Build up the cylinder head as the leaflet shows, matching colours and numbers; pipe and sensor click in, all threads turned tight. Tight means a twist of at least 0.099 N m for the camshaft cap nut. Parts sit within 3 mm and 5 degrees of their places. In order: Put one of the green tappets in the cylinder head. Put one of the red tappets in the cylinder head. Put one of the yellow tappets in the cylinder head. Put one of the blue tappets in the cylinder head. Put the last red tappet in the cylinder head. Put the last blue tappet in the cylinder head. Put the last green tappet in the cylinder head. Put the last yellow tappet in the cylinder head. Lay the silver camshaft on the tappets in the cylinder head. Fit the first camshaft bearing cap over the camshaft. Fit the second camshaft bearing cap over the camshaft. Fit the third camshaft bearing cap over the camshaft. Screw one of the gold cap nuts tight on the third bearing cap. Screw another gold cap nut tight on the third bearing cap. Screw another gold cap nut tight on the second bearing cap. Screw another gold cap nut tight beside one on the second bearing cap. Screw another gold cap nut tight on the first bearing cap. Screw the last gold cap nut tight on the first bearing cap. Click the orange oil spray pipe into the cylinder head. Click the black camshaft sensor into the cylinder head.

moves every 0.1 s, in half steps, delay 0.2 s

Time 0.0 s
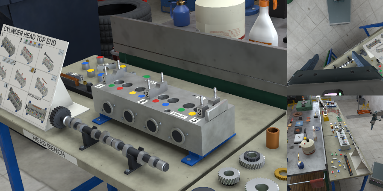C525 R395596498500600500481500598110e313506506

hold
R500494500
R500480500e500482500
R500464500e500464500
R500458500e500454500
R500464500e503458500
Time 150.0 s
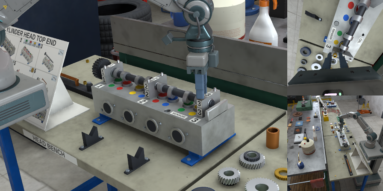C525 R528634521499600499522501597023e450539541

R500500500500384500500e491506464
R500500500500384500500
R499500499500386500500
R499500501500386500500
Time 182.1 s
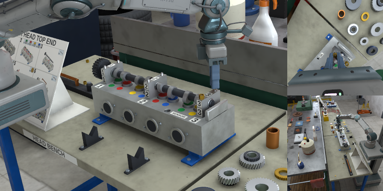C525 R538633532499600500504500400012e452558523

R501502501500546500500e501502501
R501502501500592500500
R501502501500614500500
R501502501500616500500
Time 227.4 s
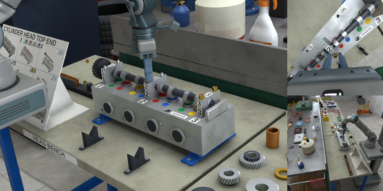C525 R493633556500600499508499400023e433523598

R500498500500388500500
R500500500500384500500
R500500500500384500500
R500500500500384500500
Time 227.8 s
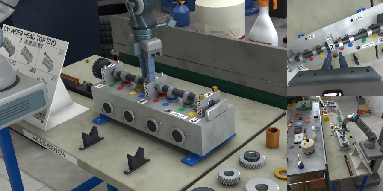C525 R493633556500600499557500418023e432520592

R500498500500384500500
R500498500500384500500
R500500500500384500500
R500500500500386500500
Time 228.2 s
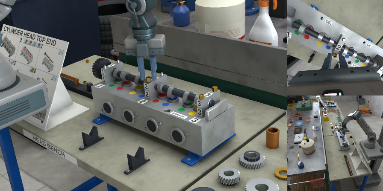C525 R493633556500600499599500488023e431516583

R500500500500386500500
R499500501500384500500
R499500501500384500500
R500500500500384500500
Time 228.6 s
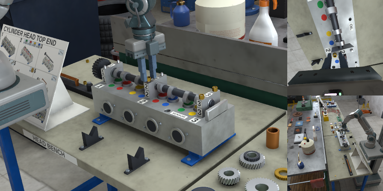C525 R493633556500600500575500566023e430514575

R500500500499384501500
R500500500499384501500
R500500500500386500500
R499500499500386500500
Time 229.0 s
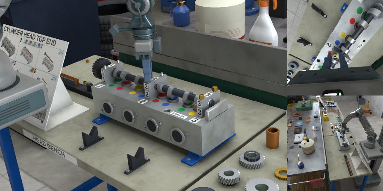C525 R492633557500600500501500600023e430513568

R499500499500384500500
R500500500500384500500
R500500500500384500500
R500500500500384500500
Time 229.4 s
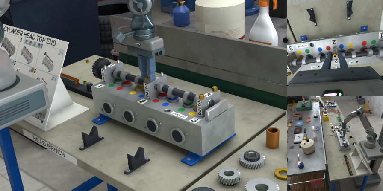C525 R492633557500600500426500568023e429513560

R500500500500386500500
R500500500500386500500
R500500500500384500500
R500500500500384500500
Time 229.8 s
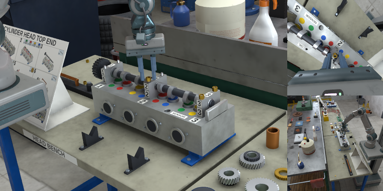C525 R492633557500600500400500491023e429514553

R500500500500384500500
R499500499500386500500
R499500499500386500500e500514453
R499500501500392500500
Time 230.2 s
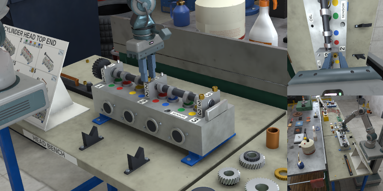C525 R492633557500600500440500420023e429515545

R500500500500430500500
hold
R500500500500496500500
R500500500
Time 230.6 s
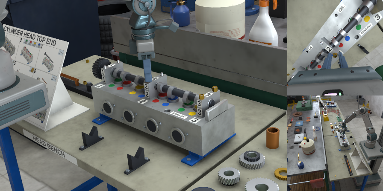C525 R492634557500600500507500400023e428517537

hold
R499500501500502500486
hold
R500500500
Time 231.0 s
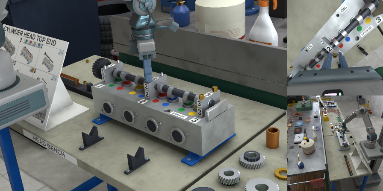C525 R492634557500600500509500400023e428518537

R500500500500500500495
hold
R500500500500500500504
R500500500500508500500
R500500500500546500500
R500500500500588500500
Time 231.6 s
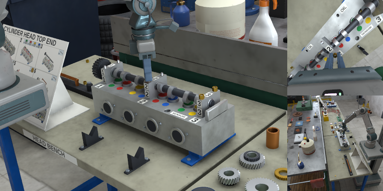C525 R492634557500600500508500400012e428517537

R500500500500610500500
R500500500500616500500
R500500500500616500500
R500500500500616500500
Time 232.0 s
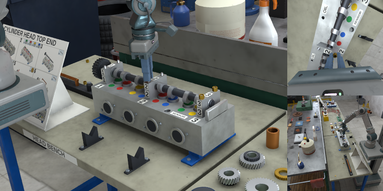C525 R492634557500600500457500410012e429516542

R500500500500616500500
R500500500500614500500
R500500500500614500500
R500500500500616500500
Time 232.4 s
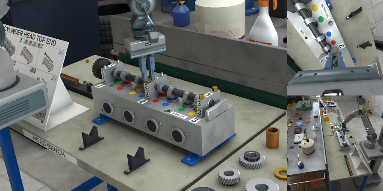C525 R492634557500600500404500472012e429514551

R500500500500616500500
R501498501500616500500
R501498501500616500500
R501498501500616500500
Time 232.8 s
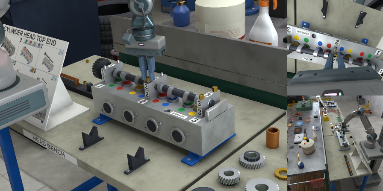C525 R492634557500600500415500552012e429513558

R500498500500616500500
R500498500500614500500
R500498500500614500500
R501498501500616500500
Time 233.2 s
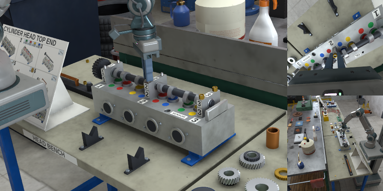C525 R492634556499600500482500598012e430513566

R501498501499616499500
R501498501499616499500
R501498501500616500500
R501498501500616500500
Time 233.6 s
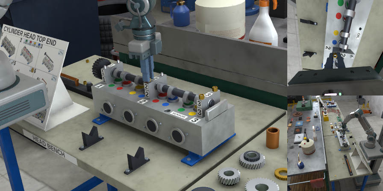C525 R492634556500600499561501579012e431514573

R501498501500614500500
R501498501500614500500
R501498501499616499500
R501498501499616499500
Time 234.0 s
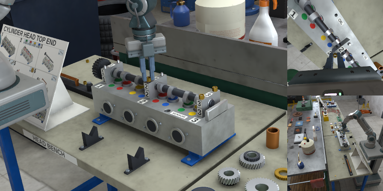C525 R492634556499600500600501508012e432516582

R501498501500616500500
R501498501501616499500
R501498501500616500500
R501498501500608500500
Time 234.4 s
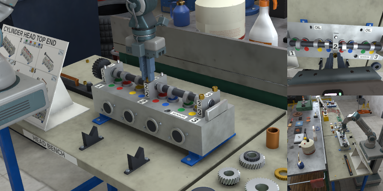C525 R492633556499600499579500439012e433520590

R501498501499568499500
R501498501499526499500
hold
hold
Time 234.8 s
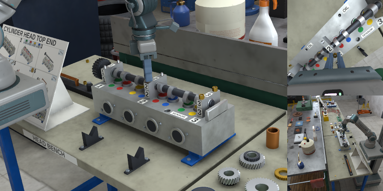C525 R492633556500600500513500401012e434524598

R501498501500498500511
hold
hold
hold
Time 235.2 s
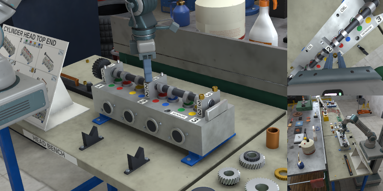C525 R493633557500600499508499400023e433524598

R499502499500492500500
R499502499500454500500
R499500499500412500500
R500498500500388500500
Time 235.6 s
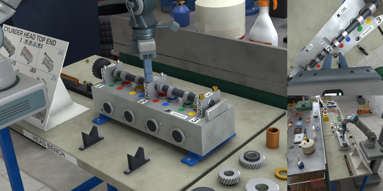C525 R493633557500600499511499401023e433524598

R500500500501384501500
R500500500500384500500
R500500500500384500500
R500498500500384500500
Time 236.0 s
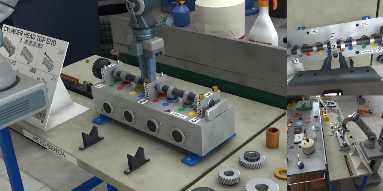C525 R493633557500600499566499425023e432519590

R500500500500384500500
R500500500500384500500
R500500500500386500500
R500498500500386500500
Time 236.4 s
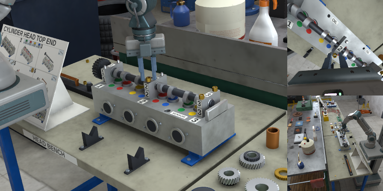C525 R493633557500600499600500509023e431516582

R500500500501384501500
R500500500500384500500
R500500500500384500500
R499500501500384500500
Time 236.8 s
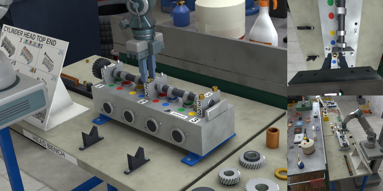C525 R492634557500600500560500580023e431514573

R500500500500386500500
R500500500500386500500
R500500500500384500500
R500500500500384500500
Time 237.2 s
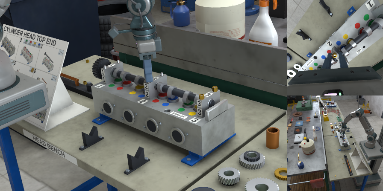C525 R492634557500600500481500598023e430513566

R500500500500384500500
R499500499500384500500
R500500500500386500500
R500500500500386500500
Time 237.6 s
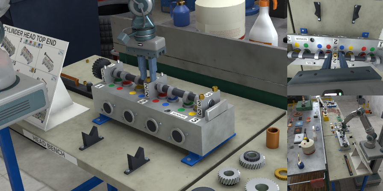C525 R492634557500600500414500551023e430513558

R500500500500384500500
R500500500500384500500
R500500500500384500500e498508455
R500500500500386500500
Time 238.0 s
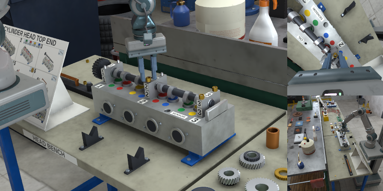C525 R492634557499600500404499470023e429514551

R499500499500386500500
R499500501500384500500
R499500501500392500500
R500500500500432500500
